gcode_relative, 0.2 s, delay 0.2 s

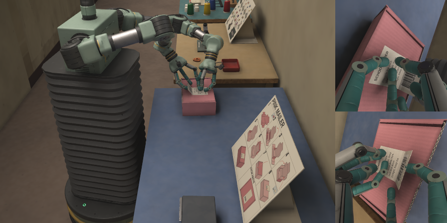R 459 134 115, 63 -16 -76, -77 1 -64, 60, tips 0 -38 146, 33 20 148, -33 19 147. L 520 123 92, -14 -63 -76, -17 -74 65, 15, tips 0 17 146, 13 -5 145, -14 -5 146. Base. Camera 745 -1447 980, -21 81 -54, 97 23 -4

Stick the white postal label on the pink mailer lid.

T1 G91 G1 X0.0 Y0.0 Z0.0 A0.0 B0.0 C0.0 S59.7
T2 G91 G1 X0.0 Y0.0 Z0.0 A0.0 B0.0 C0.0 S27.2
T2 M100 (middle) -0.4 -1.1 0.2
